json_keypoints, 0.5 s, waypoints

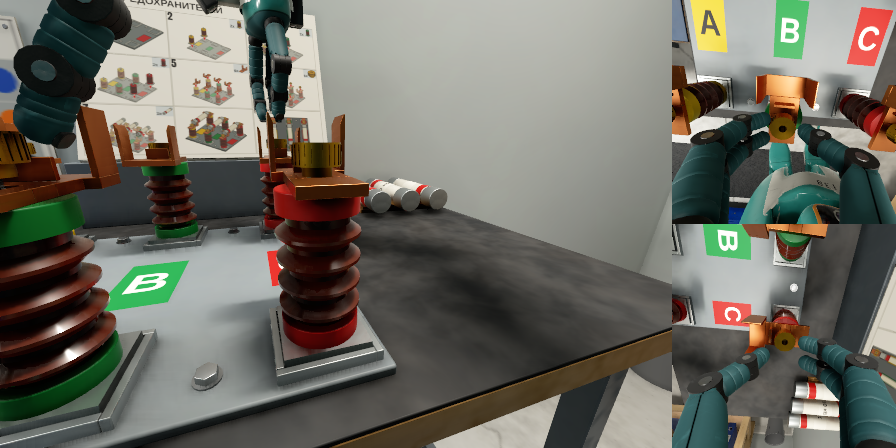R 570 -148 187, 0 -1 -100, 100 -3 0, 30, tips 0 -24 145, 12 23 146, -12 23 146. L 350 37 156, -1 1 -100, -14 -99 -1, 29, tips 0 23 145, 12 -22 146, -12 -23 147. Base. Camera 180 -43 141, 85 -44 -29, -46 -89 0
{"right": {"points": [569.9, -146.3, 306.7, 545.1, -146.8, 186.7, 595.1, -148.2, 186.8], "thumb": [0.0, -24.0, 145.1], "index": [11.5, 23.1, 146.3], "middle": [-11.5, 23.0, 146.0]}, "left": {"points": [350.4, 35.6, 275.6, 346.2, 12.7, 155.4, 352.9, 60.7, 155.8], "thumb": [0.0, 23.3, 145.1], "index": [11.5, -22.2, 146.2], "middle": [-11.5, -22.5, 146.5]}, "base": [0.0, 0.0, 0.000]}

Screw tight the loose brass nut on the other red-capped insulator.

{"right": {"points": [569.9, -146.2, 294.9, 545.7, -150.4, 174.8, 595.3, -144.2, 175.0], "thumb": [0.0, -23.4, 145.1], "index": [11.5, 22.6, 146.2], "middle": [-11.5, 23.2, 145.9]}, "left": {"points": [350.4, 35.6, 275.5, 346.1, 12.7, 155.3, 352.8, 60.9, 155.7], "thumb": [0.0, 22.9, 145.1], "index": [11.5, -21.7, 146.1], "middle": [-11.5, -21.9, 146.4]}, "base": [0.1, 0.1, 0.000]}
